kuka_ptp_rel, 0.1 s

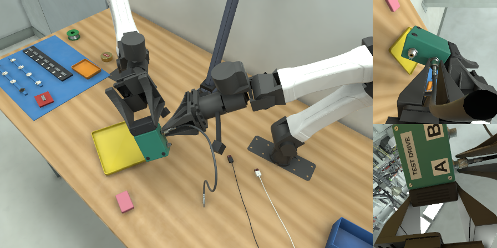R joints 53 -19 152 -44 104 22, 321 0 199, 78 62 3, -58 72 39, 60. L joints 57 -37 150 -1 95 -100, 291 50 189, 57 -73 -38, 7 -43 90, 16. Camera 621 315 719, -54 -35 -77, -56 83 2

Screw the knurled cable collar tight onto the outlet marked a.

R: GRIP(49.7)
L: PTP_REL {A1 0.00, A2 -0.16, A3 0.09, A4 -0.09, A5 -0.16, A6 -0.67}
L: GRIP(32.1)
